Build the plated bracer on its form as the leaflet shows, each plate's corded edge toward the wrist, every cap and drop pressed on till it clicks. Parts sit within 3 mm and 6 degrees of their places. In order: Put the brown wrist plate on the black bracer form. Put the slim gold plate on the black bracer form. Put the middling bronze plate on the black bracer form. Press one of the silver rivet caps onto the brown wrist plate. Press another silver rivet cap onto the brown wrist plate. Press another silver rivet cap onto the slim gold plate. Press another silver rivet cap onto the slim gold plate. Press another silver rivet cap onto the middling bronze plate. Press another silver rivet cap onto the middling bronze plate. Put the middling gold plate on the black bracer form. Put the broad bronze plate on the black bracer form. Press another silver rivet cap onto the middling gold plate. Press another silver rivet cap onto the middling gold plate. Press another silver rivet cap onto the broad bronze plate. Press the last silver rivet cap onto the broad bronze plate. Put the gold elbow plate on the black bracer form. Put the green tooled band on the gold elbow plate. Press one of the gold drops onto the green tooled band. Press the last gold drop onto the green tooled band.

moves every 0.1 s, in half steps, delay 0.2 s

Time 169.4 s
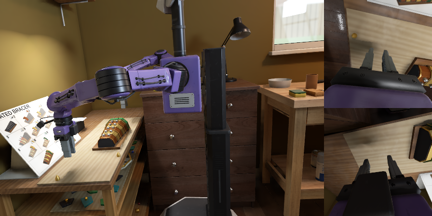C513 R432576614500600500495500400053e500500659 L396589459500600500506500600027e465514414

L484530442
L491530470e498518499
L496524488
L497516495
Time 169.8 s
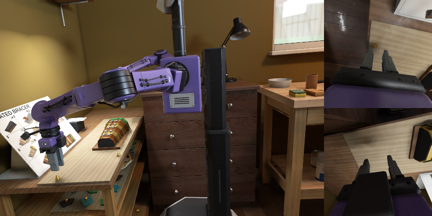C513 R432576614500600500495500400053e500500659 L393594445500600500506500600027e467516413

hold
hold
hold
hold
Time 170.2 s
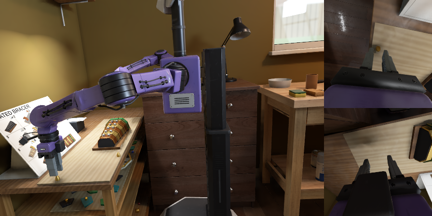C513 R432576614500600500495500400053e500500659 L392597443500600500506500600027e466517413

L499516502
L498530499
L498538499
L498534499
L500526500
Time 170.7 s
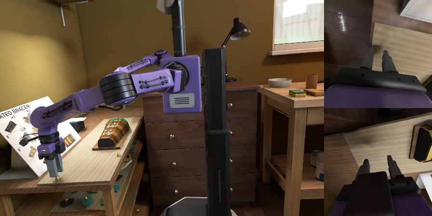C513 R432576614500600500495500400053e500500659 L392599444500600500506500600027e465518414

hold
L500506500
hold
hold
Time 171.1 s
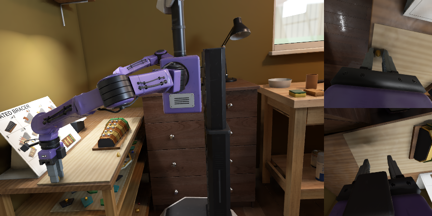C513 R432576614500600500495500400053e500500659 L392603443500600500506500600027e465519414

L500500500500500500481
hold
hold
hold
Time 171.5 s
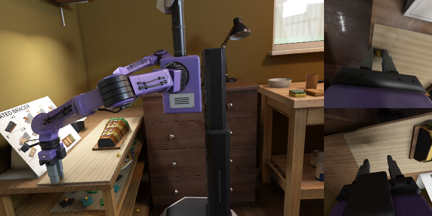C513 R432576614500600500495500400053e500500659 L392603443500600500506500600015e465519414

hold
L501492503
L503482509
L508468532
L516456558
L526454593
